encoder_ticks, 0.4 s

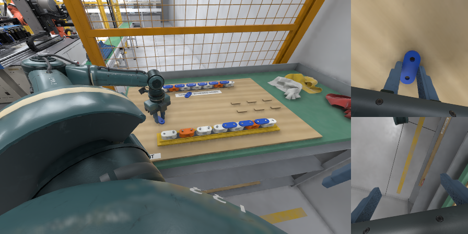R joints 98 40 -84 114 -79 98 -105, 394 -134 178, 0 0 -100, 0 100 0, 110. L joints 85 98 -100 119 83 -77 -65, 304 449 24, 0 0 -100, 100 6 0, 28. Torso joints 368. Base. Head 50 44. Camera 82 63 460, 46 55 -69, 77 -64 0
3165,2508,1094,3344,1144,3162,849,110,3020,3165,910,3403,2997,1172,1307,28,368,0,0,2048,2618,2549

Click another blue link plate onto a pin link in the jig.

3165,2508,1095,3344,1144,3162,849,110,3027,3171,927,3410,3006,1151,1306,0,368,0,0,2048,2617,2549
